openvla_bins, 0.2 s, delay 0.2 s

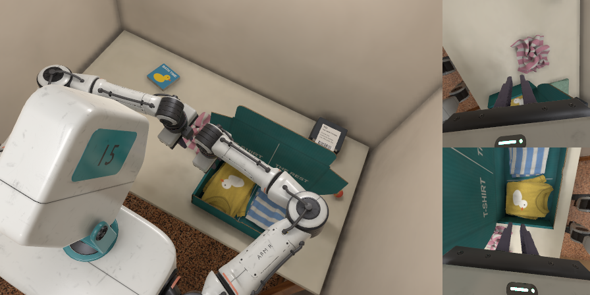R -19 45 1127, 4 26 96, -59 78 -19, 22. L -117 -22 1151, 6 29 96, 59 -79 20, 22. Base. Camera 1179, 11 -47 -88

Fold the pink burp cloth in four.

128 128 128 128 128 128 44 129 128 128 128 128 128 45 128 128 141
